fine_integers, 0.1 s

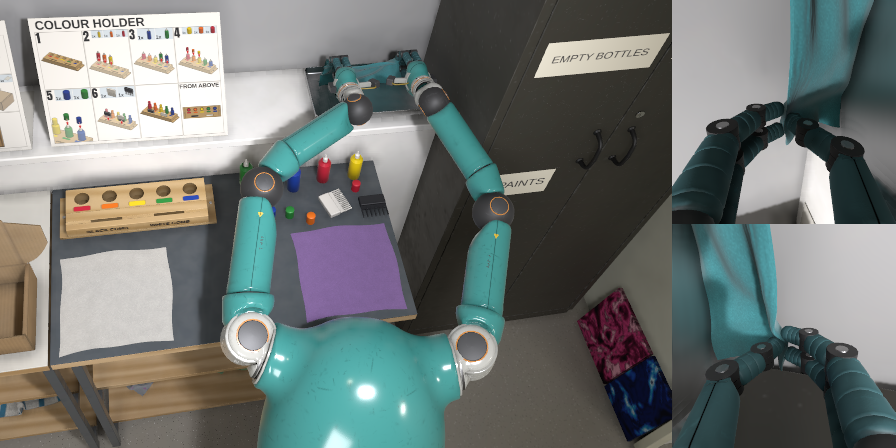R 888 -103 248, 92 22 -33, 32 6 94, 0, tips 0 -8 147, 12 5 148, -12 6 147. L 847 73 245, 92 19 -33, -32 -7 -94, 0, tips 0 9 146, 12 -8 148, -12 -6 147. Base. Camera -498 188 1526, 55 -8 -83, 2 -99 11
88844,-10271,24783,13171,16429,11825,0,0,-805,14656,1151,510,14757,-1152,638,14745,84662,7268,24497,-15661,12729,-9015,0,0,924,14648,1152,-783,14773,-1152,-584,14731,0,0,0

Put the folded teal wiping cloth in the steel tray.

87932,-10412,23810,13595,17020,11254,0,0,-50,14328,1151,-154,14472,-1151,-2,14523,83749,7139,23528,-16249,13094,-8593,0,0,236,14384,1152,-168,14520,-1151,-15,14494,14,-15,0
